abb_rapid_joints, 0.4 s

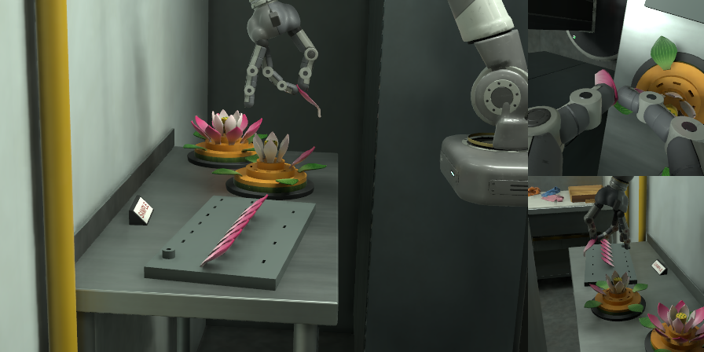R joints 16 19 0 93 -37 113 -56, 472 -125 255, -39 11 -91, 92 6 -39, 0, tips 0 -13 176, 30 108 169, 0 10 178, -30 109 169. Torso joints 728. Base. Camera 497 1747 527, 2 -97 -25, -100 -3 2
MoveAbsJ [16.4,18.9,-0.3,92.9,-37.0,112.6,-55.8], vmax, fine, tool0;
g_MoveTo 0.4;
Set_thumb [0.0,-13.2,175.8];
Set_index [30.3,108.2,169.0];
Set_middle [0.0,10.5,178.2];
Set_ring [-30.3,109.4,168.7];
Set_torso [728.2];
Set_base [0.0,0.0,0.0];

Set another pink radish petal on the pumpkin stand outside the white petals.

MoveAbsJ [22.8,16.9,-10.2,95.9,-20.6,107.9,-27.4], vmax, fine, tool0;
g_MoveTo 0.2;
Set_thumb [0.0,-8.9,174.2];
Set_index [30.3,107.8,169.2];
Set_middle [0.0,4.1,175.8];
Set_ring [-30.3,108.1,168.9];
